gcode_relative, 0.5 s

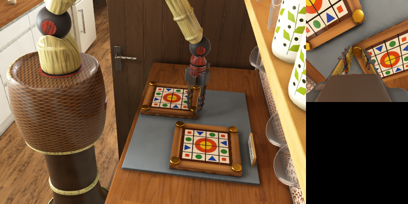R 593 -36 73, 0 0 -100, -83 55 0, 34. Base. Camera 385 -1160 843, 2 83 -55, 100 -2 0

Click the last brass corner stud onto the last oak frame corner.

G91 G1 X0.0 Y-2.5 Z-14.6 A0.0 B0.0 C0.0 S24.0
